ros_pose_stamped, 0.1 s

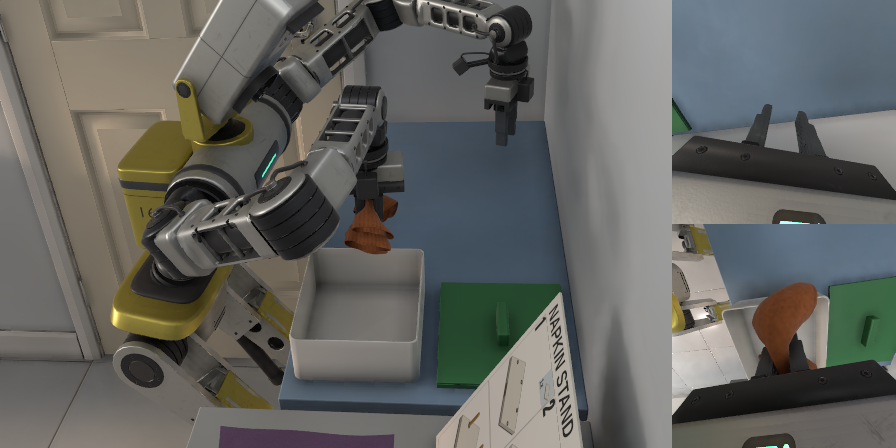R 295 -61 157, 0 0 -100, 98 21 0, 13. L 476 285 143, 0 0 -100, 24 97 0, 34. Base. Camera 577 -1159 936, -24 79 -56, 97 24 -8
right_pose: {position: {x: 0.2948, y: -0.0606, z: 0.1568}, orientation: {x: 0.627, y: 0.779, z: 0.000, w: 0.000}}
right_gripper: {position: 0.0134}
left_pose: {position: {x: 0.4759, y: 0.2851, z: 0.1426}, orientation: {x: 0.123, y: 0.992, z: 0.000, w: 0.001}}
left_gripper: {position: 0.0340}
base: {forward: 0.0000, left: 0.0000, turn_left: 0.000}

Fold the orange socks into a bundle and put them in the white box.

right_pose: {position: {x: 0.2949, y: -0.0607, z: 0.1570}, orientation: {x: 0.629, y: 0.777, z: 0.000, w: 0.000}}
right_gripper: {position: 0.0070}
left_pose: {position: {x: 0.4758, y: 0.2852, z: 0.1426}, orientation: {x: 0.123, y: 0.992, z: 0.000, w: 0.001}}
base: {forward: 0.0000, left: 0.0000, turn_left: -0.019}
